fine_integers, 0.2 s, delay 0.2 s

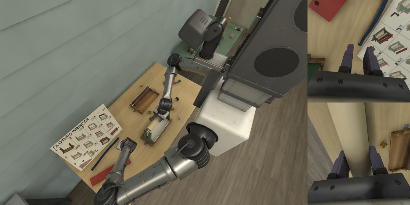R 301 -5 223, 14 14 -98, 99 -10 12, 43. L 414 300 160, 41 8 -91, 89 18 42, 24. Base. Camera 120 449 1203, 24 -48 -85, -86 -51 4
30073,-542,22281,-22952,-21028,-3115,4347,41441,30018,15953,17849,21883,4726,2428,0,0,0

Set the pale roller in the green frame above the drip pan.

30031,-712,21248,-23353,-21499,-2339,3350,41493,30027,15963,17849,21881,4731,2428,-21,4,1
